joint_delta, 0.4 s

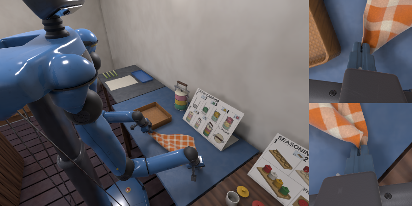R joints 3 4 89 13 -72 -76, 548 -195 892, 38 19 -91, 89 -35 30, 3. L joints -21 -23 115 -19 -75 4, 361 185 893, 38 19 -90, -26 -92 -30, 2. Torso joints 807. Base. Camera 197 -673 1749, 20 80 -57, 96 -28 -6

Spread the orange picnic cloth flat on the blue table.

R535447498517545451503 L404466458470537622499 B500500500
